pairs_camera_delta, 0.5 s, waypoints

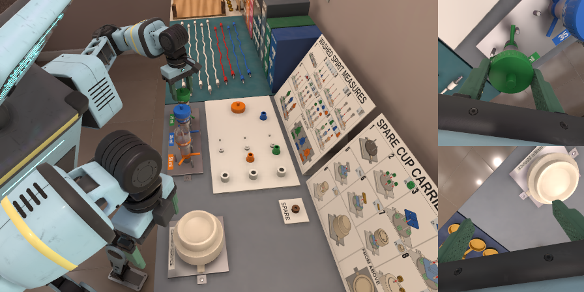R -118 166 568, 4 70 71, 41 -66 63, 110. L -133 -191 1080, 4 70 72, -75 49 -43, 57. Base. Camera 755, -4 -70 -71

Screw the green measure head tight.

R: position x=+0 y=+0 z=+0 | L: position x=+0 y=+0 z=+0 rotation rx=+0.5 ry=+10.1 rz=+10.6 grip=-11 | base forward=+0 left=+0 turn_left=+0.0
